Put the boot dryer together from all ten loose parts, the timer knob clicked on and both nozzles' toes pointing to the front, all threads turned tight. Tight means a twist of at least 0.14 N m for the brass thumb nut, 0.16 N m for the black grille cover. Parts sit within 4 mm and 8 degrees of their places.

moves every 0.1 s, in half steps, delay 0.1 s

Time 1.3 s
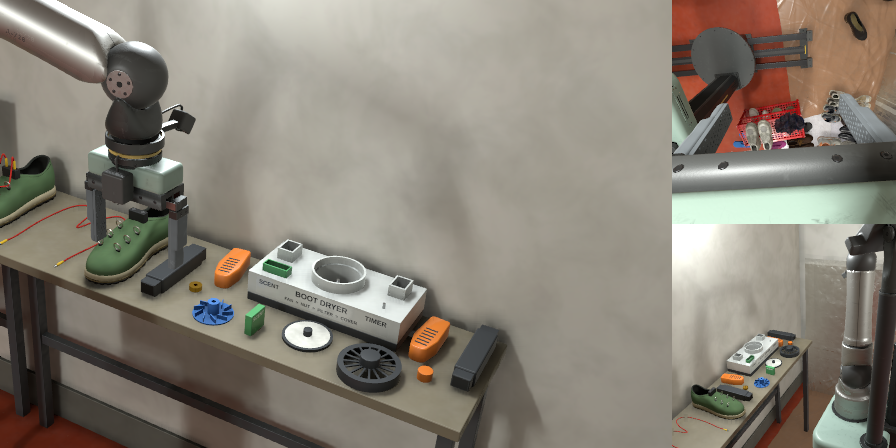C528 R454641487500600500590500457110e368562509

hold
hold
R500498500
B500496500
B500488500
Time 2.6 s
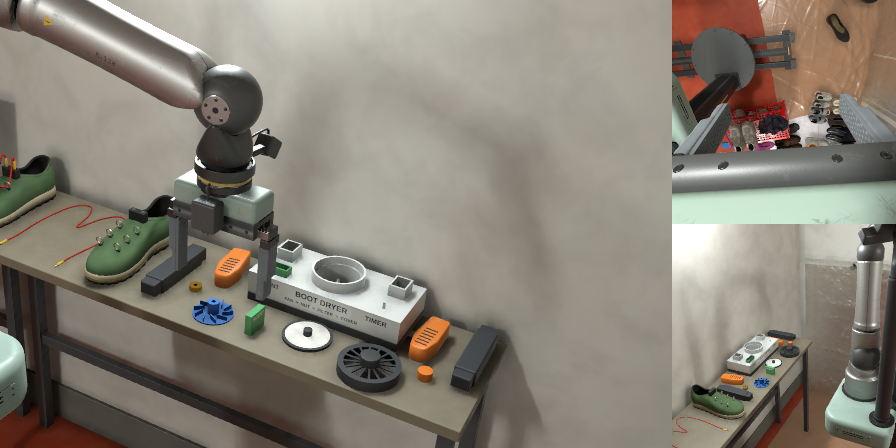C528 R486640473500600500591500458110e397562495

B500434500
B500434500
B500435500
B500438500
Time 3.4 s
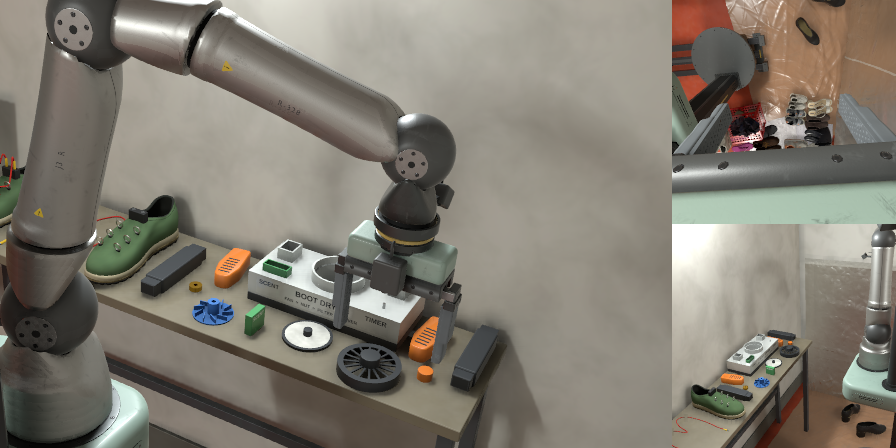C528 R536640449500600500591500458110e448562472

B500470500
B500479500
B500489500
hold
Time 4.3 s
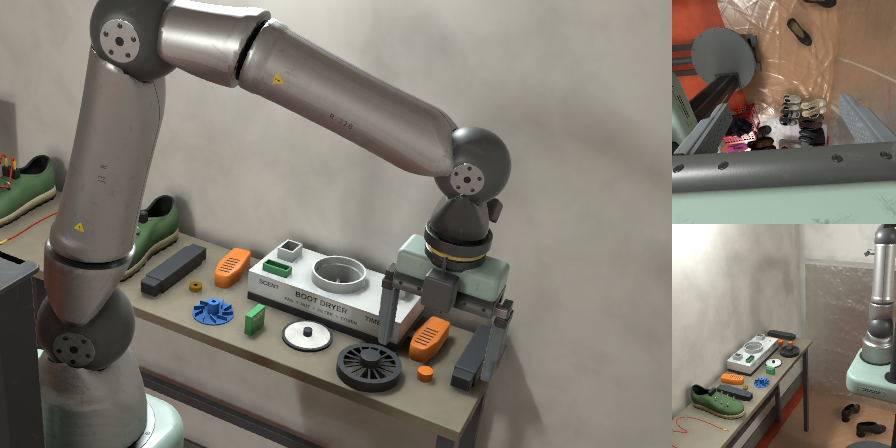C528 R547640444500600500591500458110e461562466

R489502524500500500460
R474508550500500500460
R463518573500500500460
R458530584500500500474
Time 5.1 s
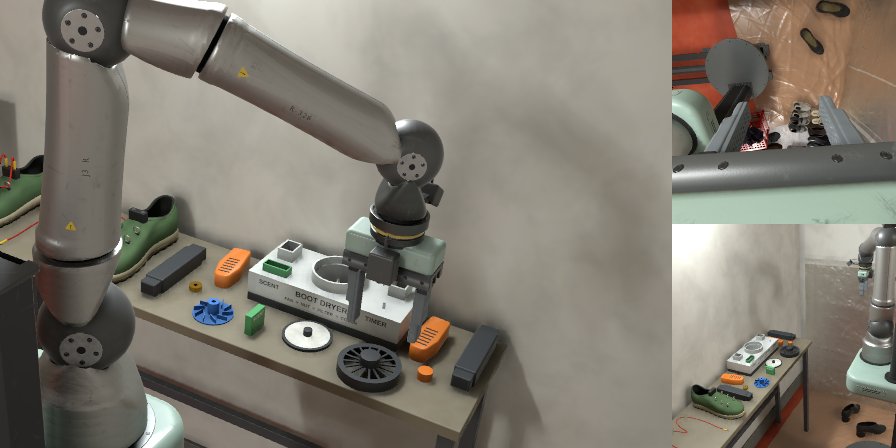C528 R533650472500600500591500458065e448561467

R456544590
R456544590
R456542590
R456544588
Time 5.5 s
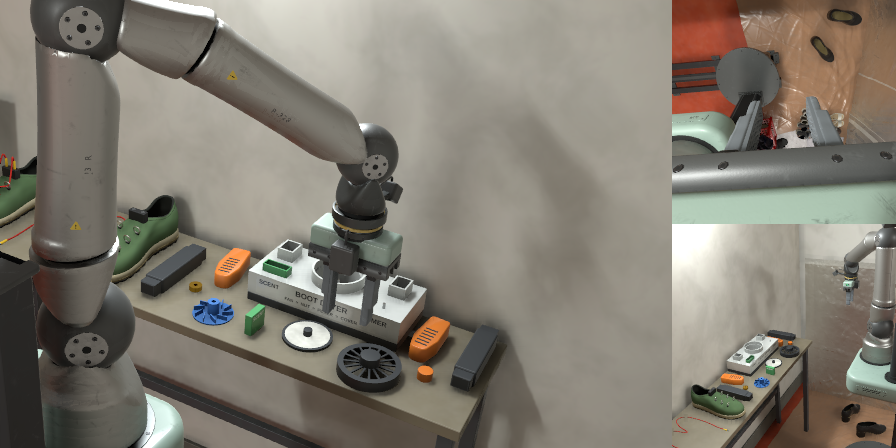C528 R523660492500600500591500458044e445561468

R456544588
R456544588
R456544590
R456546590
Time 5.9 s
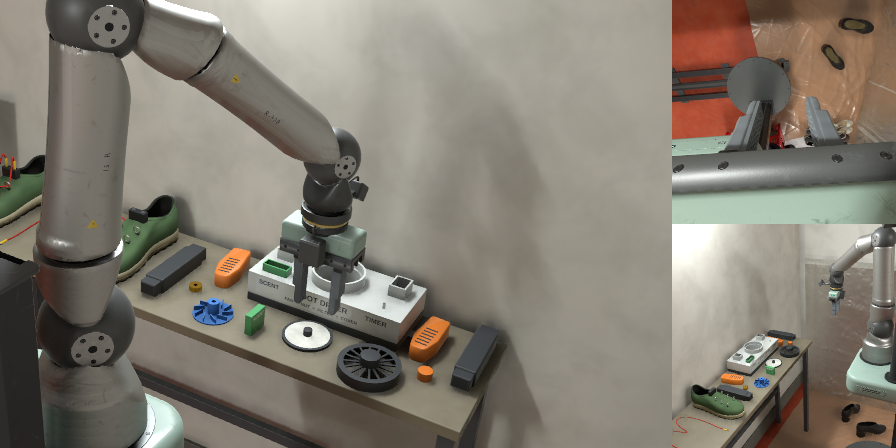C528 R512670511500600499591500458044e448561471

R456546588
R456546588
R456546588
R456546588
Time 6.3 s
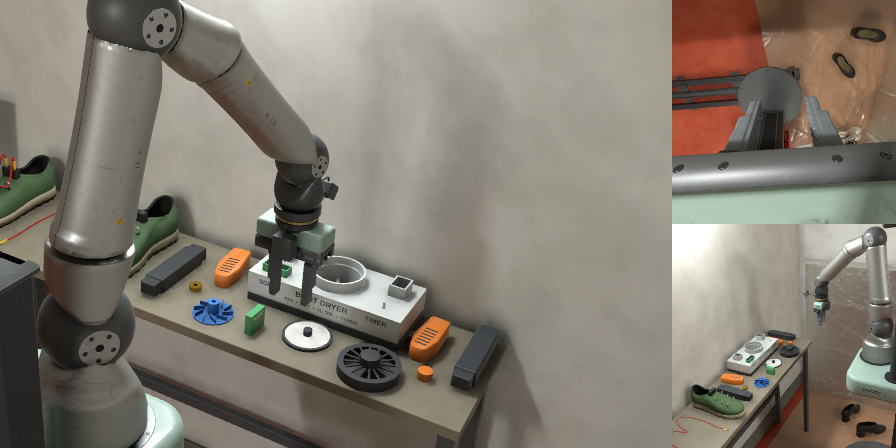C528 R502680531500600499591500458044e456562479

R456546588
R456546588
R456546588e538528564
R455546587e534532569
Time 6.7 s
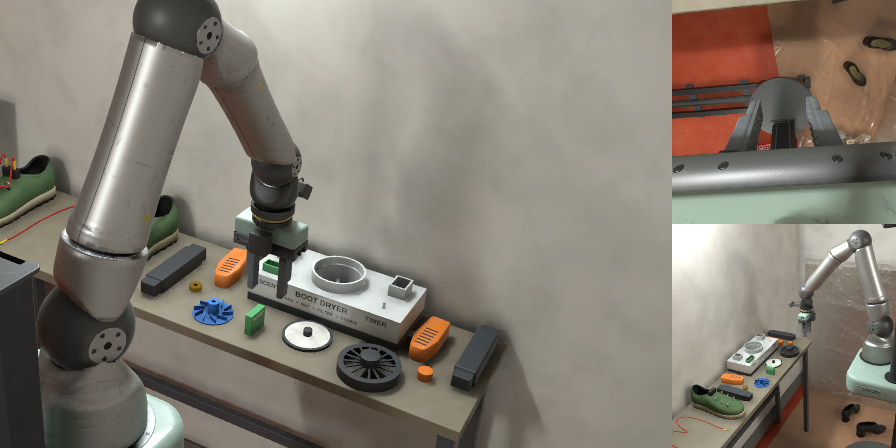C528 R492691551500600499591500458044e465566492

R456546588
R456548588
R457548586
R457548586
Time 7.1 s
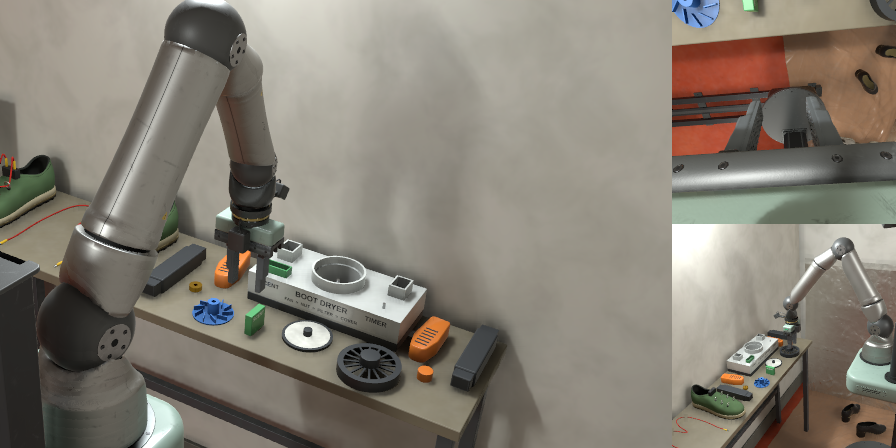C528 R483702570500600499591500458044e471575509

R455548587
R457548586
R457550586
R458550584
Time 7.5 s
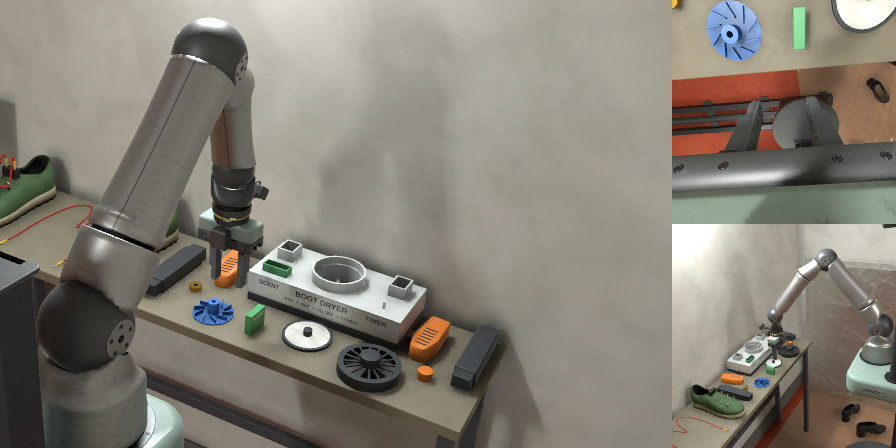C528 R473713590500600499591500458044e470586526

R459552582
R462550577
R470542559
R481532540
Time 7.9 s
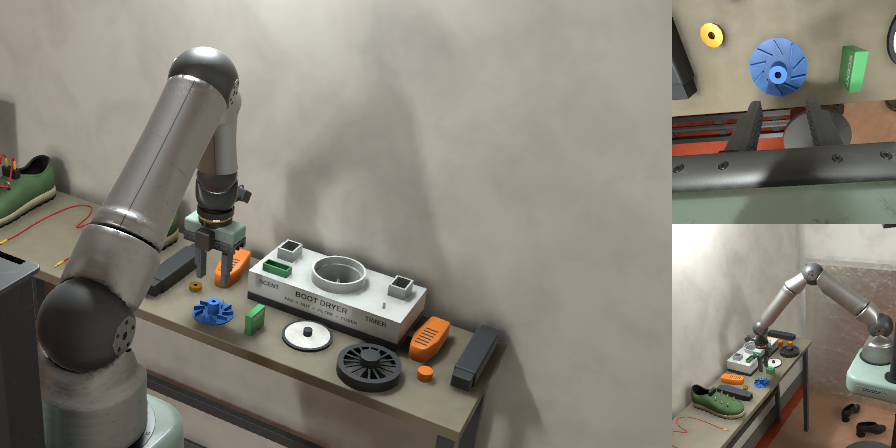C528 R464724607500600499591500458044e466600542

R491518518
R497506505
hold
hold
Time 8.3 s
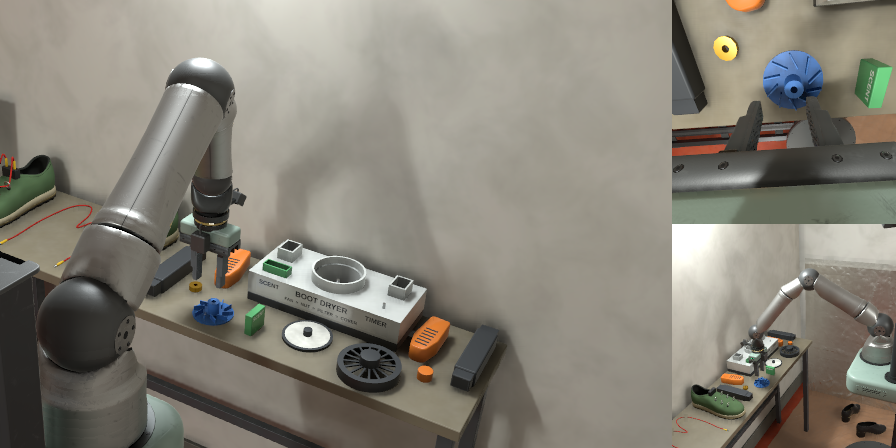C528 R462727611500600500591500458044e465606546

R511518494
R521534492
R518544495
R505544498
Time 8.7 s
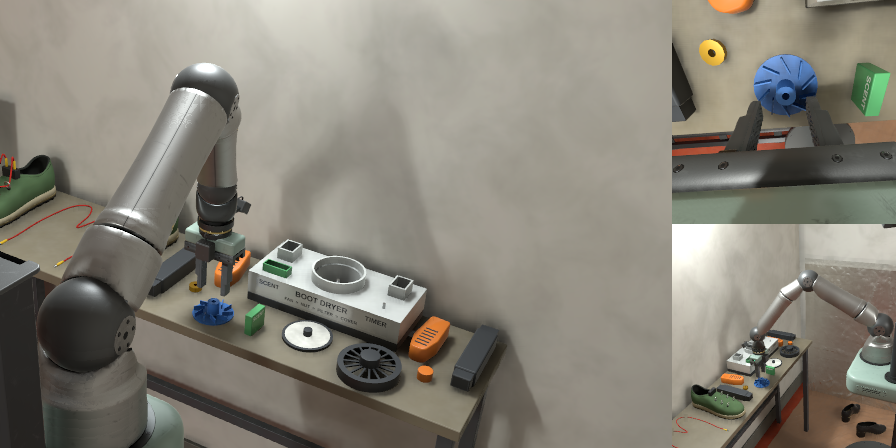C528 R465732610500600500591500458044e466608547

R498544499
R500538500
R500524500
hold
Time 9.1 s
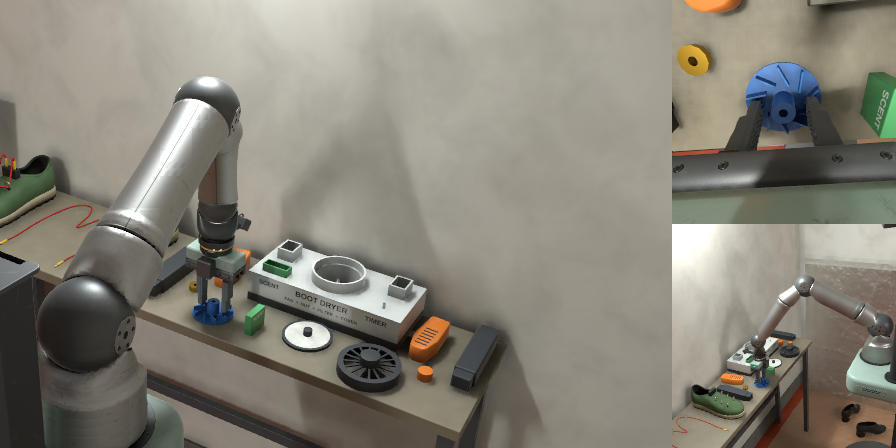C528 R465741610500600500591500458044e467614550

hold
hold
R500500500500502500460
R500500500500502500460
R500500500500500500460
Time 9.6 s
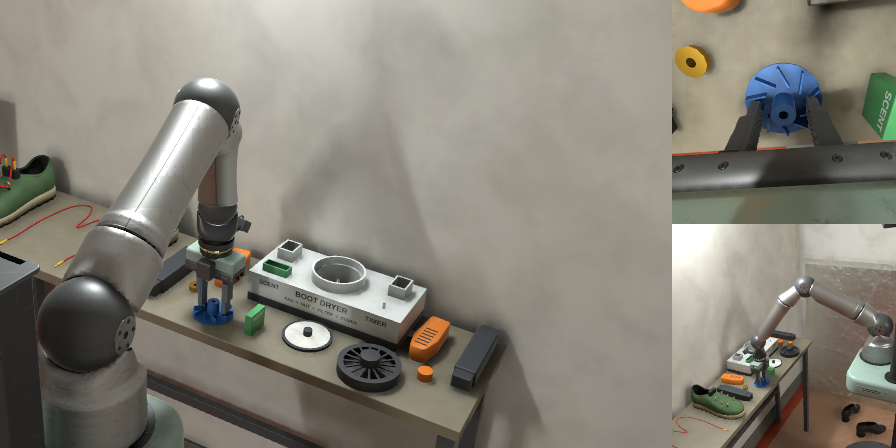C528 R465741610500600500590500457029e466614550

R500500500500500500490
R503486499500500500490
R505462498500500500490
R519442493
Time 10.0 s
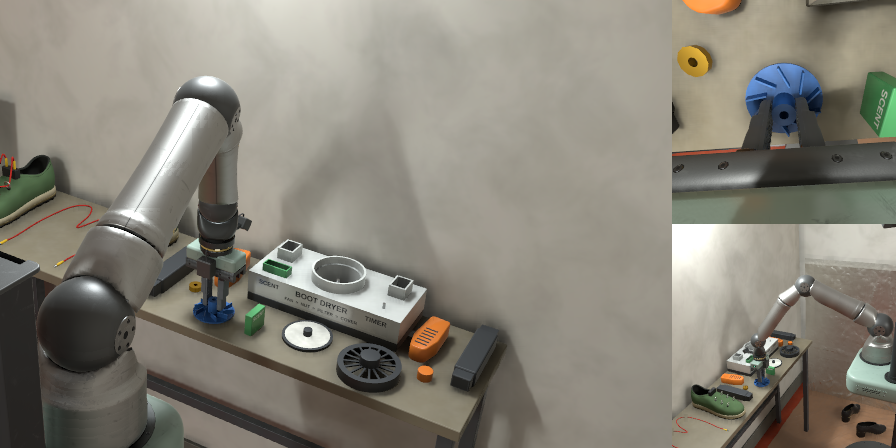C528 R465739610500600500590500457023e467614550

R538430489e526454464
R558426490e537458460
R571432494
R579442502
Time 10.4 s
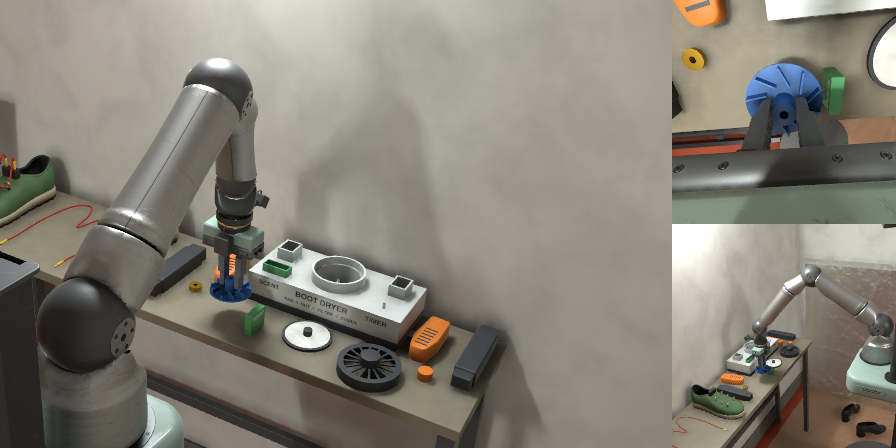C528 R475724608500600500590500457023e471604543

R586450510
R590458516
R591468523
R592476530
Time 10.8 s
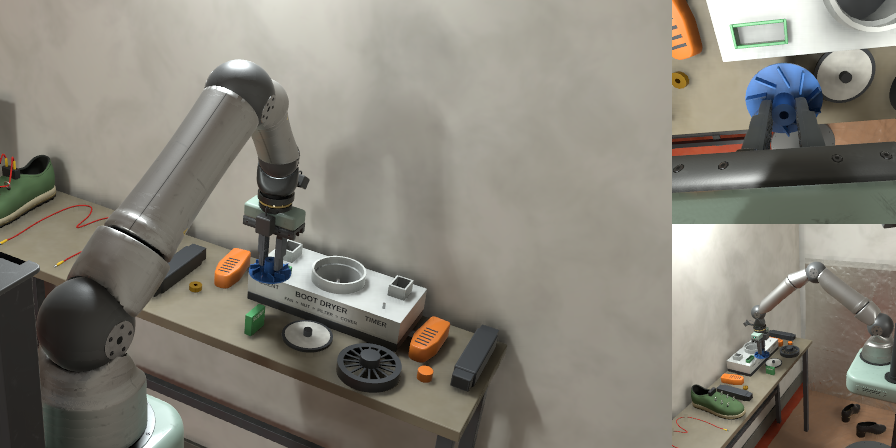C528 R494713610500600500590500457023e480602538

R592484535
R592492539
R590502543
R579520539
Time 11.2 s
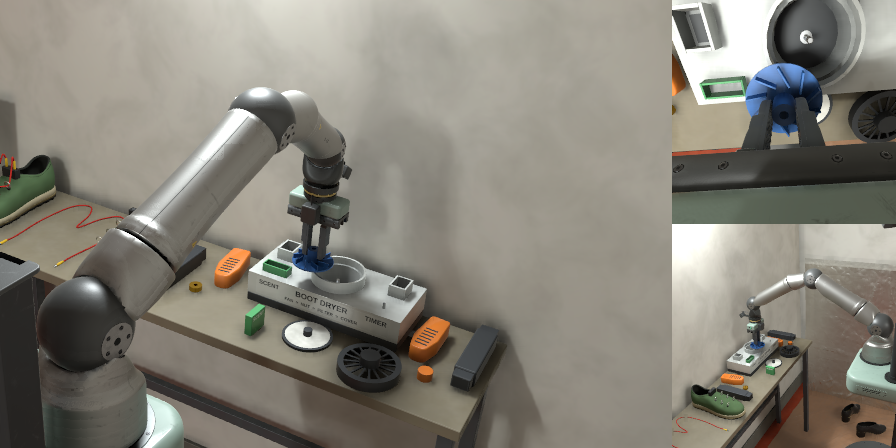C528 R515710619500600500590500457023e488612540

R561540535
R537550524
R516550512
R503534504
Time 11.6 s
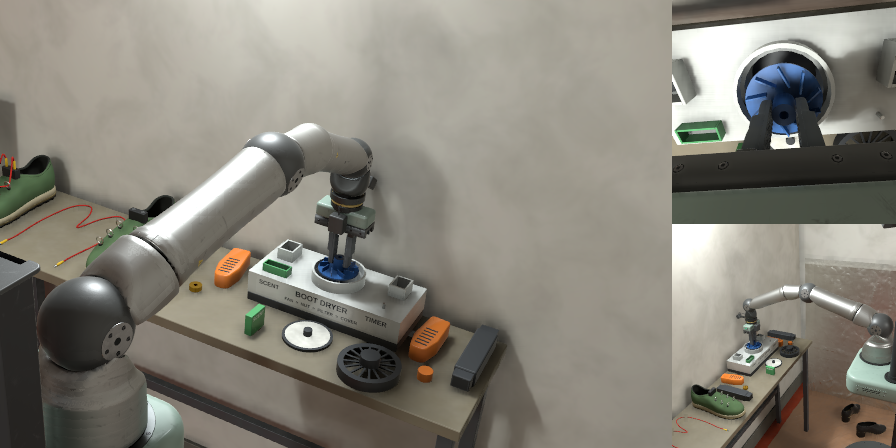C528 R527719625500600500590500457023e492631546

R500514500
hold
hold
hold
R499502502
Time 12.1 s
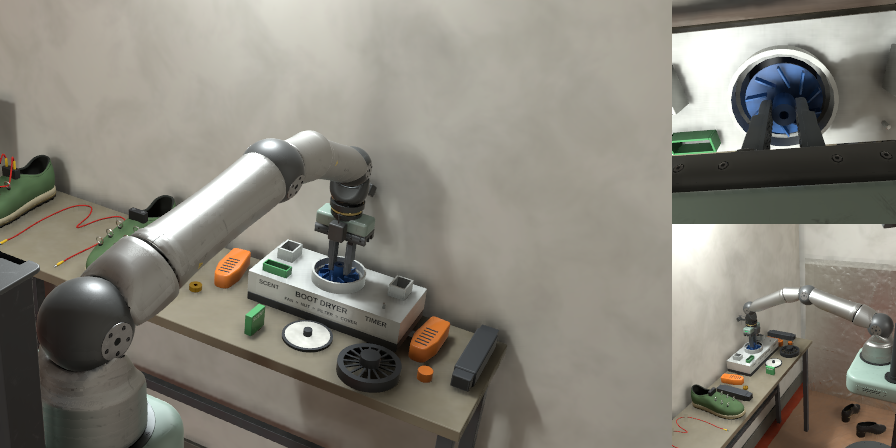C528 R527722625500600500590500457023e492634546

R499506502
R499510502500492500500
R500510500500480500500
R500510500500474500500
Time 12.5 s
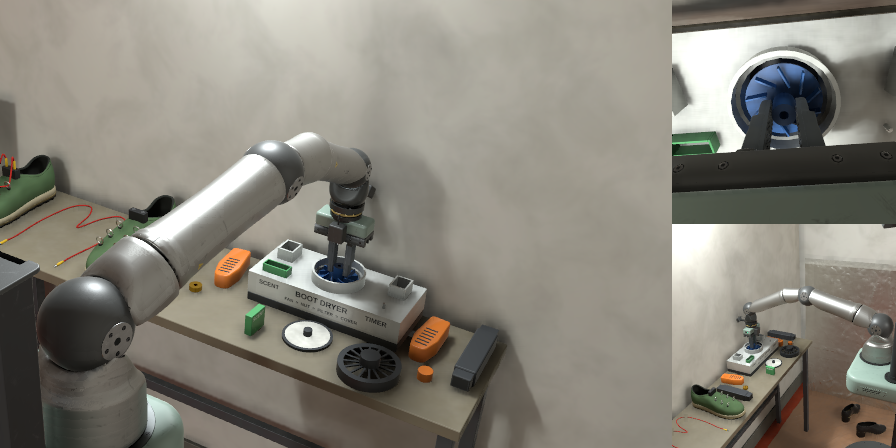C528 R527723625500600500591500459023e492636547

R500512500500472500500
R500512500500470500500
R500512500500470500500
R500510500500472500500
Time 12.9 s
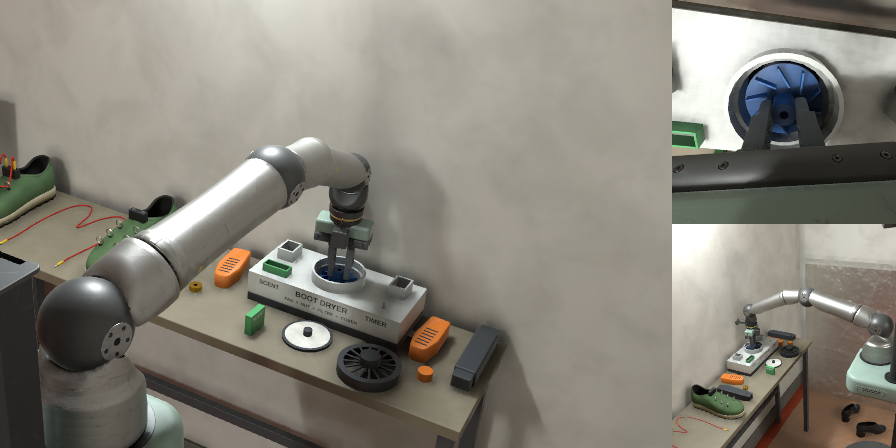C528 R527726625500600500598500480023e493637547

R502510501500472500500
R502508501500472500500
R499506502500472500500
R497506501500472500500
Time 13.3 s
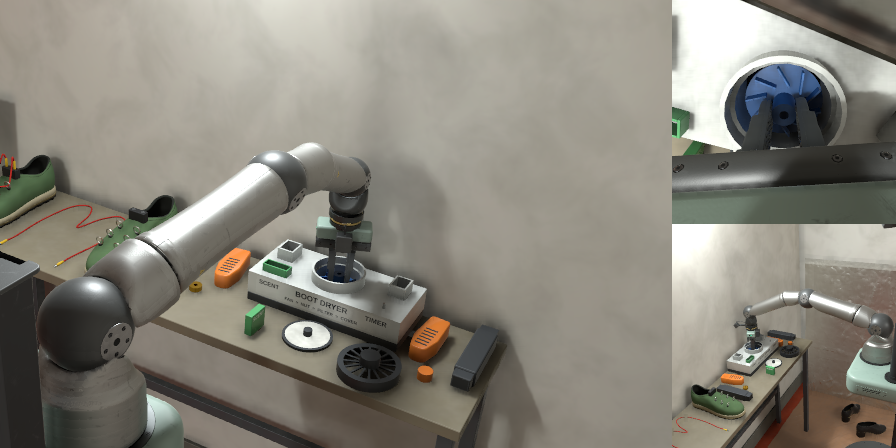C528 R527728625500600500600500502023e494639547

R496506498500472500500
R497508496500470500500
R500510496500470500500
R502512496500472500500
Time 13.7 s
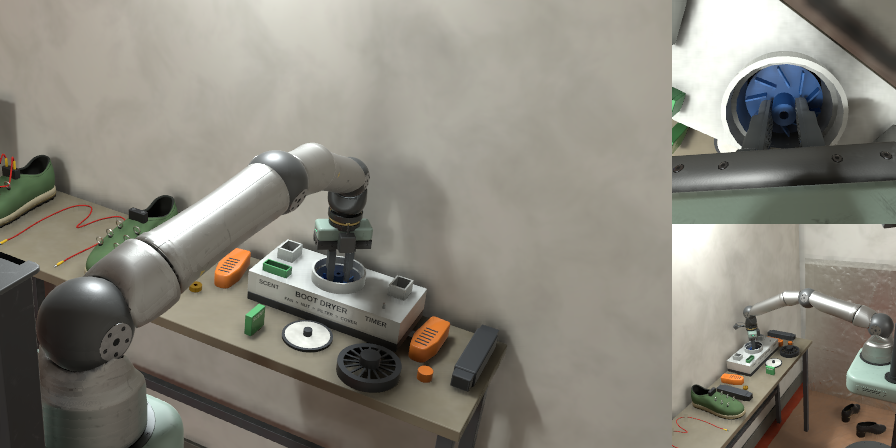C528 R526728626500600500597500524023e494639546

R504512497500472500500
R502506501500470500500
R500506500498470499500
R500510500498476499500
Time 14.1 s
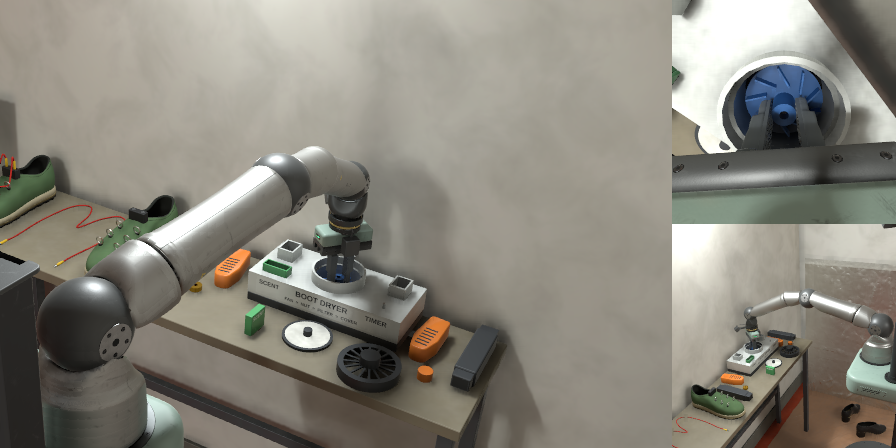C528 R527730625500600501589500546023e496640546

R500510500500484500500
R500510500500490500500
R500512500500492500500
R500512500500490500500
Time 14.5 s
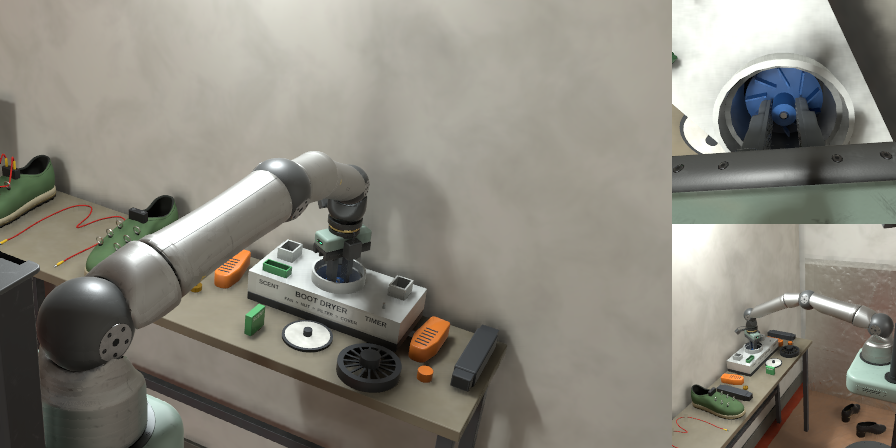C528 R527732625500600500582500558023e496642546

R500510500500490500500
R500510500500492500500
R500510500
R500512500
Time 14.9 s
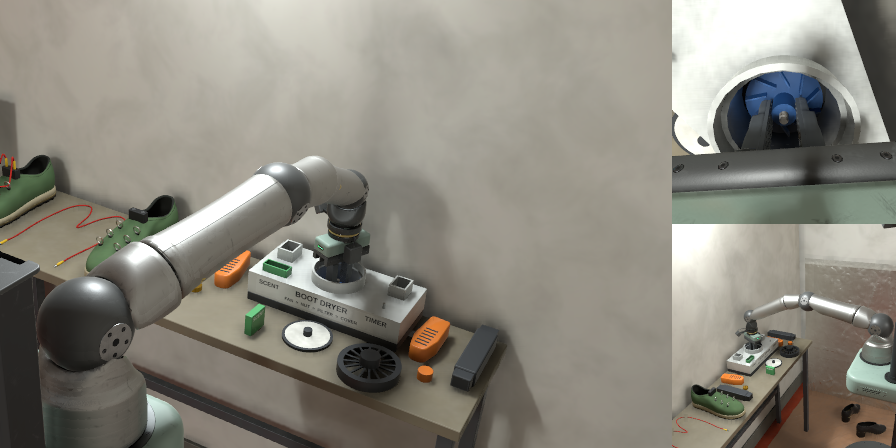C528 R527735625500600500577500563023e496644546

R500514500
R500520500
R500524500
R502502501
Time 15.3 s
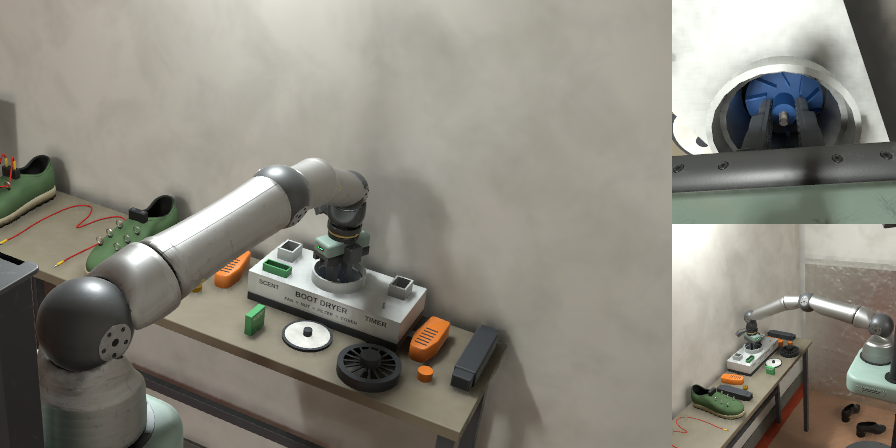C528 R527735625500600500577500564023e496645547

R500502500
hold
R500502500
hold
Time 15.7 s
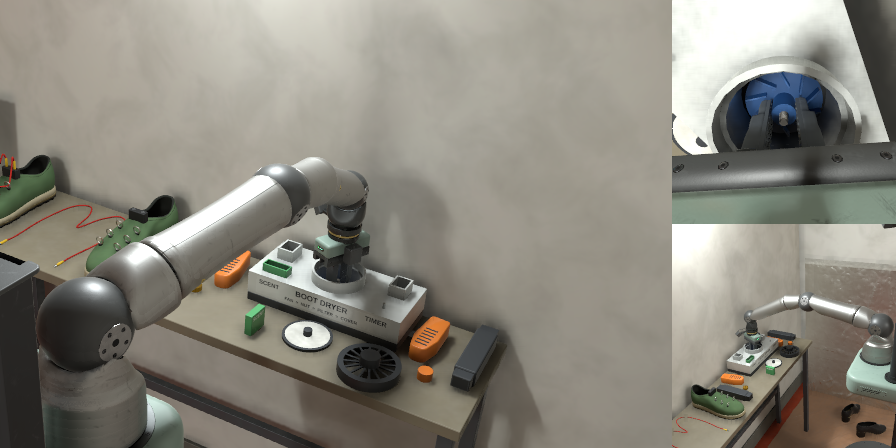C528 R527735625500600500577500564023e496645546

hold
R500502500500500500524
hold
hold
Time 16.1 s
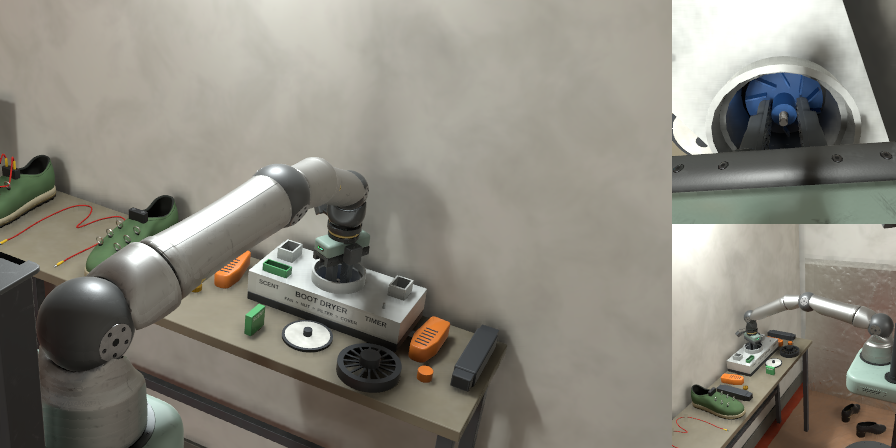C528 R527735625500600500577500564041e496645547

hold
R498496499
R498474499
R500446500
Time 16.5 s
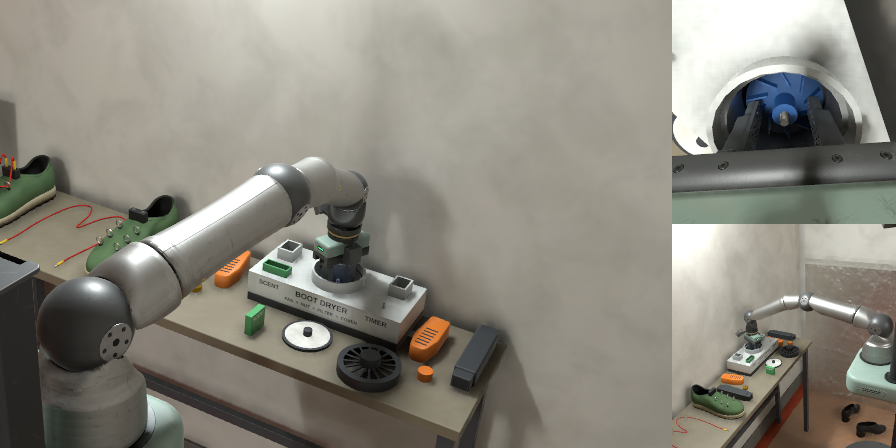C528 R526734625500600500577500564047e496644546

R497418501500498500500
R488406501500494500500
R456422504500484500500
R420450505500474500500
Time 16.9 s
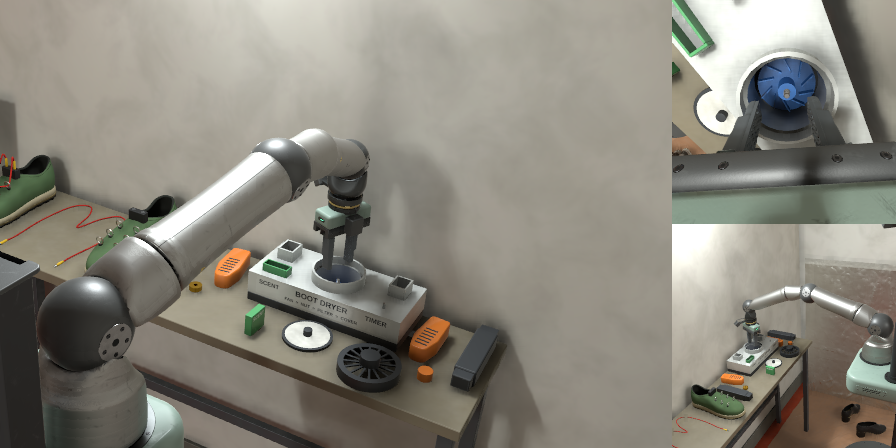C528 R524716626500600500575500566047e495633544

R402474507500466500500
R402486507500464500500
R406498507500462500500
R411506507499462502500
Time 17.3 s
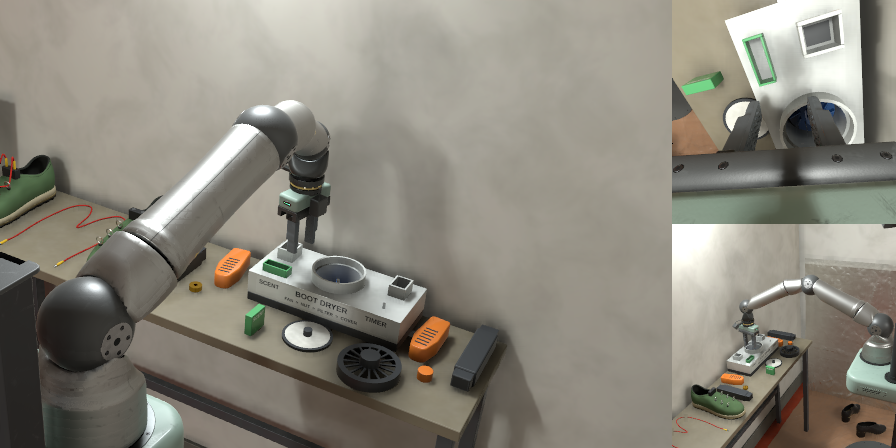C528 R503711627500600501555499583047e489620543

R415510506499462502500
R417514507500462500500
R416520505500464500500
R418524506500464500500
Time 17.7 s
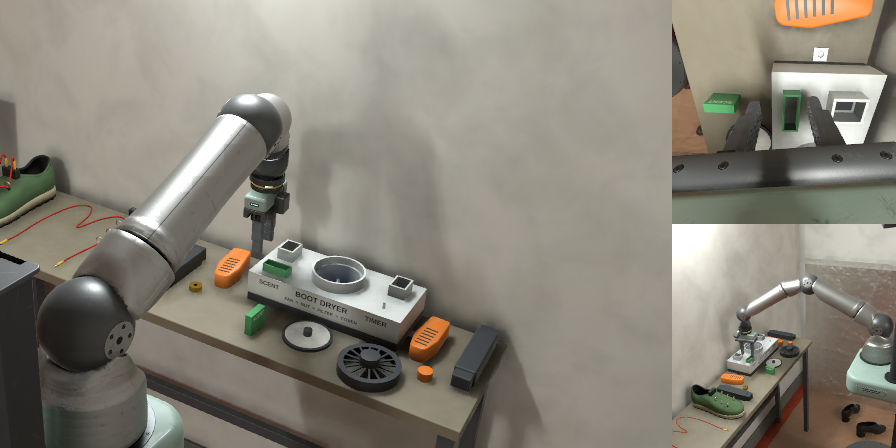C528 R484714628500600500528500596047e483617545

R418530506500464500500e481514517
R413534506500462500500e475518519
R415544506500464500500e469524523
R415550506500468500500
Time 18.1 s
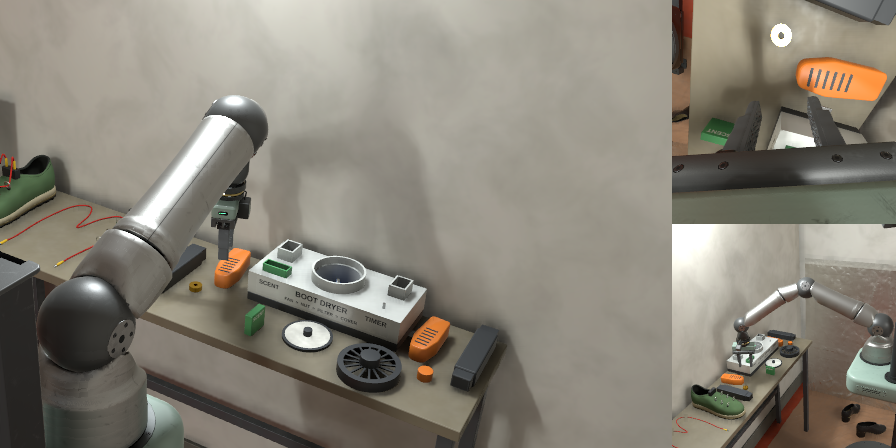C528 R465721629500600500500500600047e477620549

R436548505500476500500
R461540504500484500500
R482524500500492500500
hold
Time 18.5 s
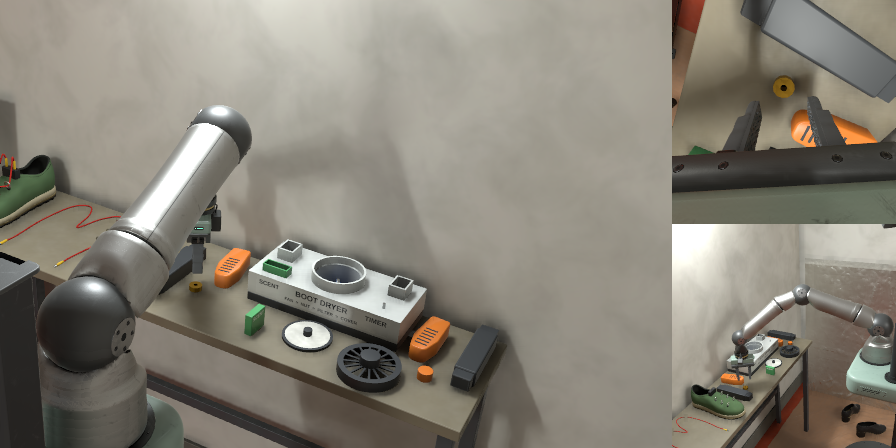C528 R453731630500600500483500599047e471626554

hold
hold
R502520501
R502540501500504500500
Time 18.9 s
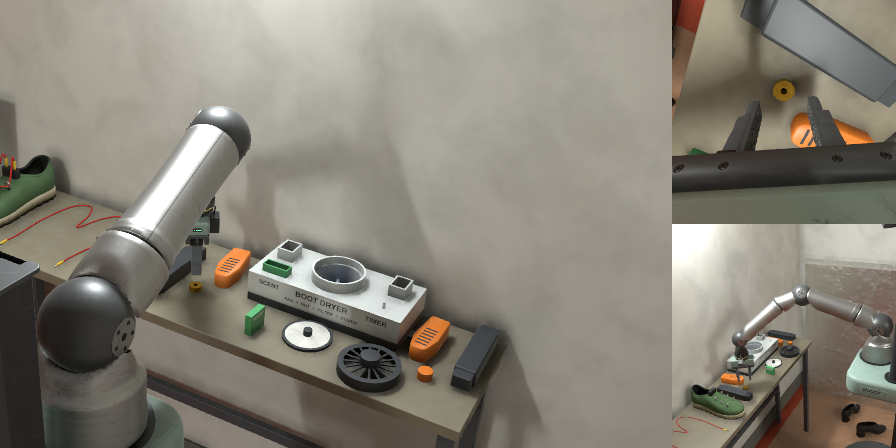C528 R453731630500600500483500599047e471626554

R502546501
R500542500
R500538500
R499532502
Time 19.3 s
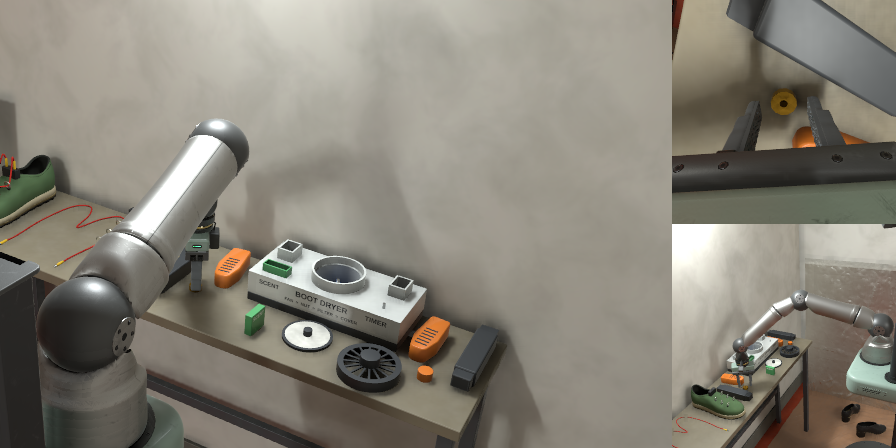C528 R453741630500600500485500599047e470632556

R500520500
hold
hold
hold
R500500500500500500460
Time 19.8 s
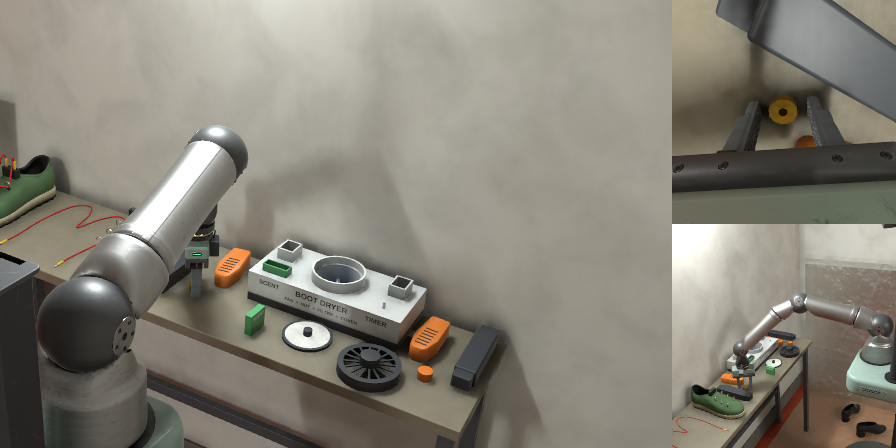C528 R453745630500600500485500599047e470636557

R500500500500500500460
R500500500500500500460
hold
R501484498
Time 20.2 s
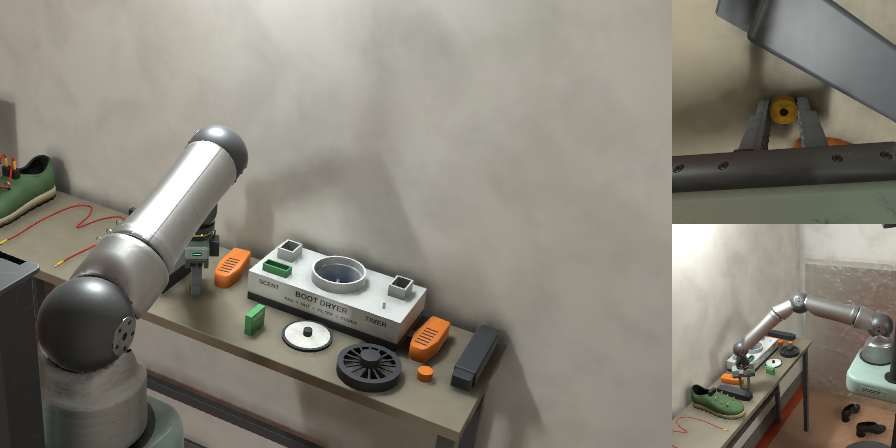C528 R453745630500600500485500599026e470636557

R507460494
R525438485500502500500
R550430473499502502500
R573432468499502502500
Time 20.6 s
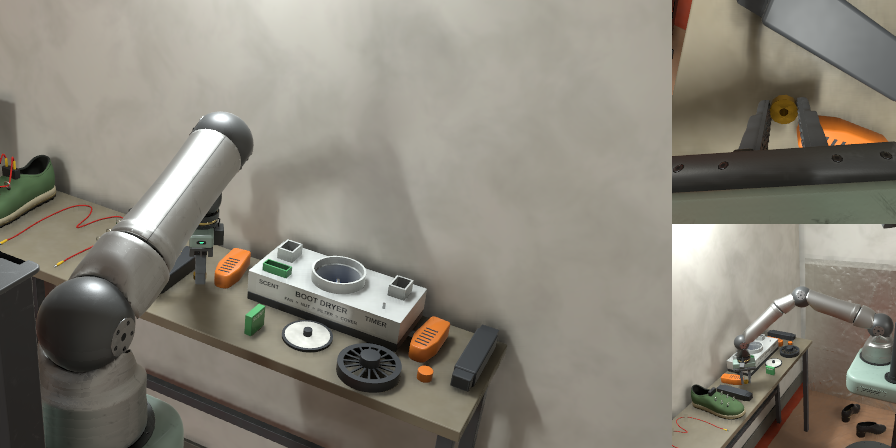C528 R457735628500600500486500599026e472629555

R583438469
R588446473500502500500
R594454478500504500500
R600462485
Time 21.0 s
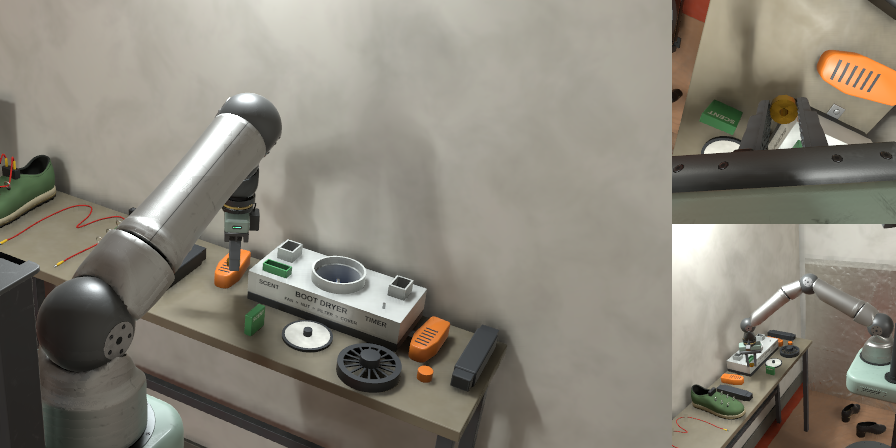C528 R476722621500600500487500599026e483617545

R604468491500502500500
R605474498500504500500
R607482504
R607492508500502500500
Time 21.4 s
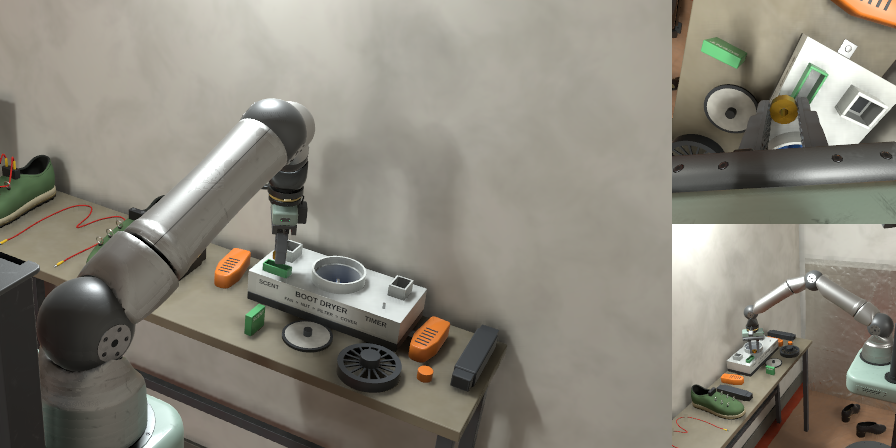C528 R499715620499600500490500599026e492616539

R608498515
R599514520501502498500
R585534520
R557546516501502498500
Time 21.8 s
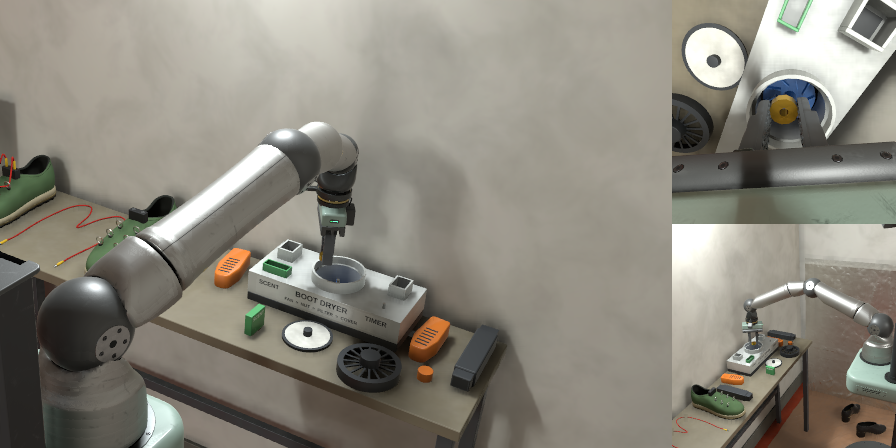C528 R521716624499600500491500600026e498627540

R525550507
R504538502
R499518502500500500500
hold
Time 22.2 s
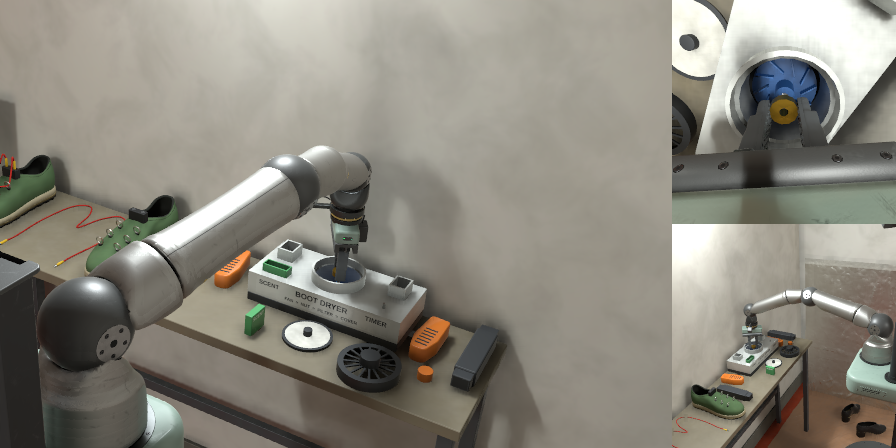C528 R527725625500600500492500600026e499639543

hold
R498498499
hold
hold
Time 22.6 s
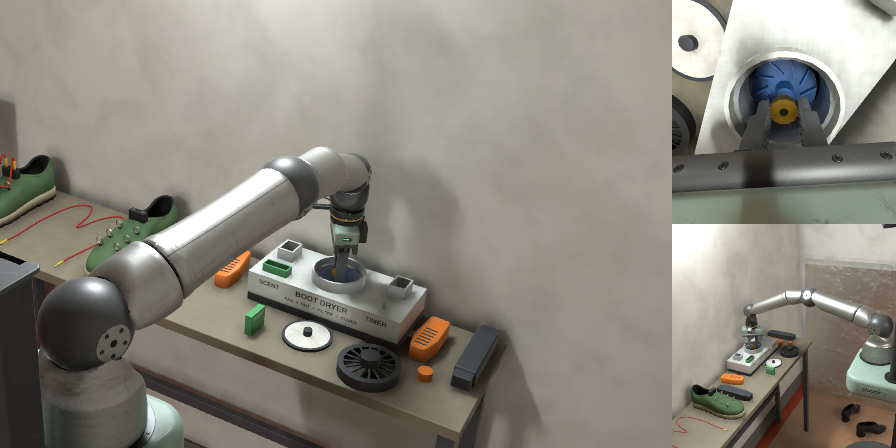C528 R527726625500600500492500600026e499640543

R500502500
R500504500
R500506500
R499508502
R499512502
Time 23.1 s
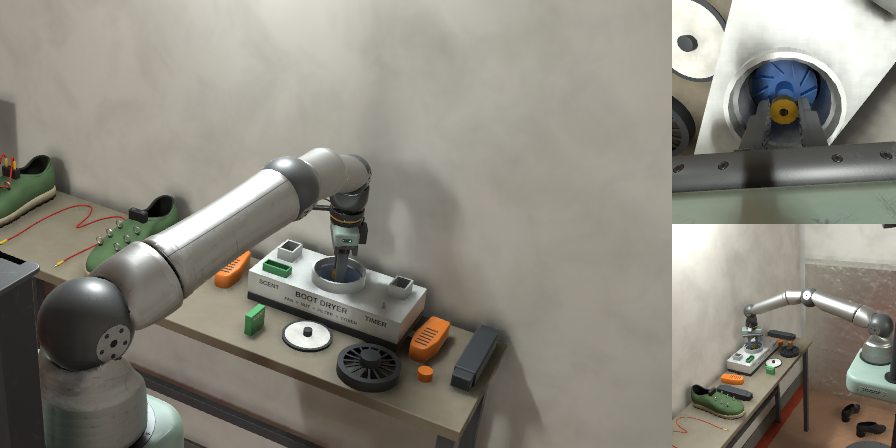C528 R527726625500600500492500600026e499640543

R500512500
R501512498
R500512500
R500512500
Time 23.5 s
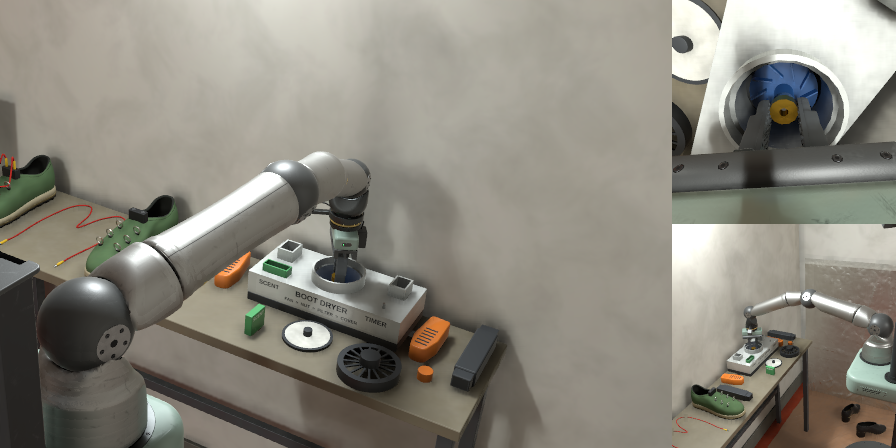C528 R527729625500600500492499600026e499642544

R500500500
hold
hold
hold
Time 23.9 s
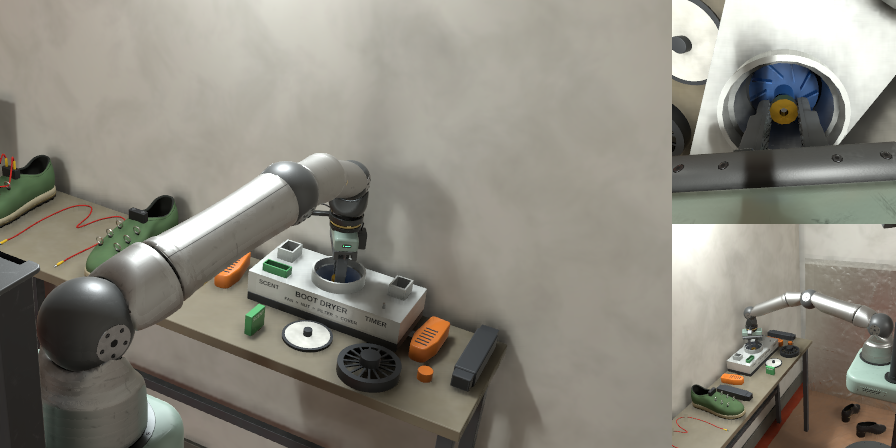C528 R527729625500600500492500600026e499642544

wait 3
R500500500500528500500
R500502500500566500500
R500502500500586500500
R500502500500590500500
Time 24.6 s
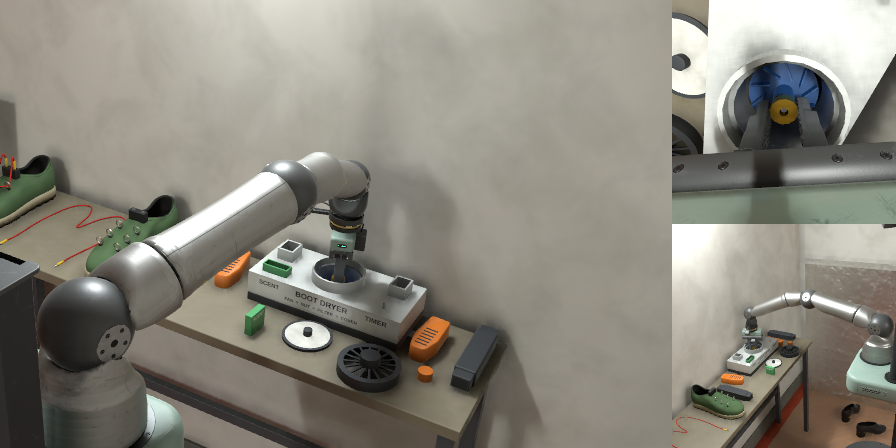C528 R527729625500600500516500599026e498642544

R500504500500590500500
R500504500500590500500
R500504500500590500500
R500504500500590500500
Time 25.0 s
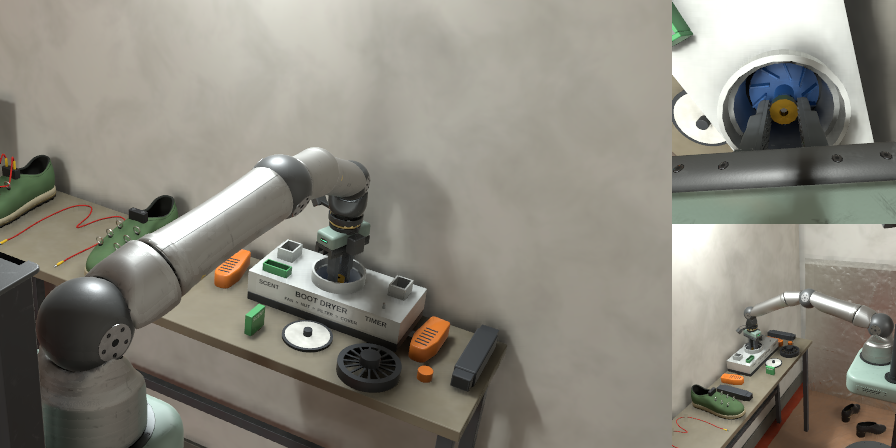C528 R527729625500600500576500566026e496640546

R501504503500590500500
R501502503500590500500
R502504501500590500500
R502502501500590500500
